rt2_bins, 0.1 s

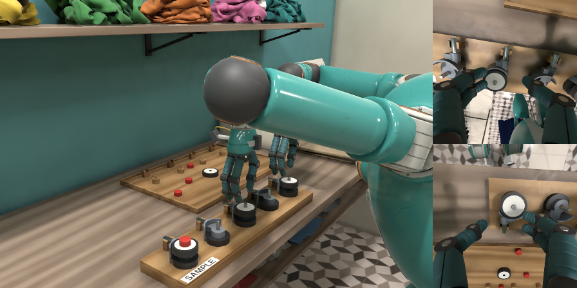R 365 4 94, -2 3 -100, 7 100 3, 56, tips 0 -37 146, 12 37 147, -12 36 147. L 398 200 95, -1 1 -100, -7 -100 -1, 56, tips 0 37 145, 12 -36 147, -12 -36 147. Base. Camera 45 971 468, 46 -84 -30, -88 -48 1

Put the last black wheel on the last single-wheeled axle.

0 140 117 129 127 128 128 137 128 128 128 128 128 128 128 128 128 140 115 129 128 128 128 136 128 128 128 128 128 128 128 128 128 128 128 128
